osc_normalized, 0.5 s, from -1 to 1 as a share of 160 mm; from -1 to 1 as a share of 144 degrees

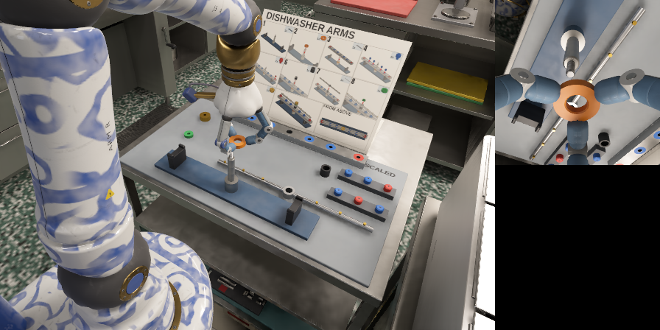R 411 15 152, 0 0 -100, 100 1 0, 30, tips 0 -23 132, 20 12 132, -19 11 132. Base. Camera -49 -270 598, 64 36 -68, 51 -86 3

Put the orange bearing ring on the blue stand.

[-0.075, 0.050, -0.237, 0.000, 0.000, 0.000, 0.79, 0.000, 0.000, 0.000, 0.000, 0.000, 0.000, 0.000, 0.000, 0.000, 0.000, 0.000, 0.000]
